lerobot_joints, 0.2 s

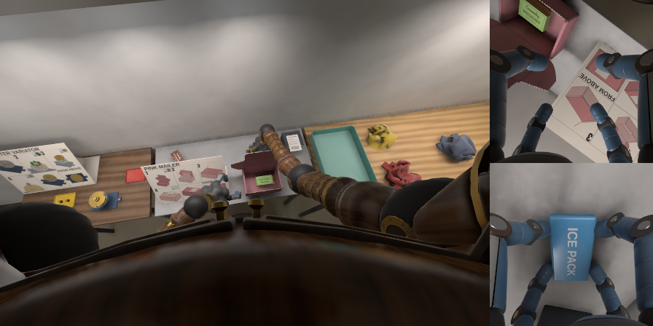R joints -4 20 -9 42 4 -61 32, 609 -151 17, 0 1 -100, 94 -35 0, 78, tips 0 -49 178, 51 2 178, 2 49 178, -49 -2 177. L joints -50 -42 5 131 -2 -62 38, 305 79 278, 37 -26 -89, -90 12 -41, 92, tips 0 56 179, 55 0 179, 0 -56 179, -55 0 179. Torso joints 743. Base. Camera 90 -2 1181, 37 -2 -93, -6 -100 0
{"right_j1.pos": -4.5, "right_j2.pos": 19.9, "right_j3.pos": -9.4, "right_j4.pos": 41.8, "right_j5.pos": 4.0, "right_j6.pos": -61.3, "right_j7.pos": 31.8, "right_grip.pos": 40, "right_thumb_x.pos": 0.0, "right_thumb_y.pos": -49.1, "right_thumb_z.pos": 178.1, "right_index_x.pos": 50.7, "right_index_y.pos": 2.3, "right_index_z.pos": 177.8, "right_middle_x.pos": 2.2, "right_middle_y.pos": 48.7, "right_middle_z.pos": 177.5, "right_ring_x.pos": -49.4, "right_ring_y.pos": -2.4, "right_ring_z.pos": 177.3, "left_j1.pos": -50.4, "left_j2.pos": -41.8, "left_j3.pos": 5.2, "left_j4.pos": 130.5, "left_j5.pos": -2.3, "left_j6.pos": -62.3, "left_j7.pos": 37.7, "left_grip.pos": 47, "left_thumb_x.pos": 0.0, "left_thumb_y.pos": 55.9, "left_thumb_z.pos": 178.9, "left_index_x.pos": 55.4, "left_index_y.pos": 0.2, "left_index_z.pos": 178.6, "left_middle_x.pos": -0.3, "left_middle_y.pos": -55.7, "left_middle_z.pos": 178.8, "left_ring_x.pos": -55.4, "left_ring_y.pos": 0.1, "left_ring_z.pos": 178.7, "t1.pos": 742.6, "forward.pos": 0.0, "left.pos": 0.0, "turn_left.pos": 0.0}

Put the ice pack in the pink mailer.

{"right_j1.pos": -4.4, "right_j2.pos": 19.7, "right_j3.pos": -9.4, "right_j4.pos": 42.4, "right_j5.pos": 3.9, "right_j6.pos": -61.7, "right_j7.pos": 31.8, "right_grip.pos": 32, "right_thumb_x.pos": 0.0, "right_thumb_y.pos": -40.0, "right_thumb_z.pos": 175.4, "right_index_x.pos": 34.7, "right_index_y.pos": -4.7, "right_index_z.pos": 172.8, "right_middle_x.pos": -1.7, "right_middle_y.pos": 36.7, "right_middle_z.pos": 174.5, "right_ring_x.pos": -37.4, "right_ring_y.pos": 3.6, "right_ring_z.pos": 174.3, "left_j1.pos": -50.4, "left_j2.pos": -41.8, "left_j3.pos": 5.2, "left_j4.pos": 130.5, "left_j5.pos": -2.3, "left_j6.pos": -62.3, "left_j7.pos": 37.8, "left_grip.pos": 47, "left_thumb_x.pos": 0.0, "left_thumb_y.pos": 55.1, "left_thumb_z.pos": 179.1, "left_index_x.pos": 55.0, "left_index_y.pos": 0.3, "left_index_z.pos": 178.7, "left_middle_x.pos": -0.4, "left_middle_y.pos": -55.7, "left_middle_z.pos": 178.7, "left_ring_x.pos": -55.2, "left_ring_y.pos": 0.0, "left_ring_z.pos": 178.8, "t1.pos": 742.6, "forward.pos": 0.0, "left.pos": 0.0, "turn_left.pos": 0.0}
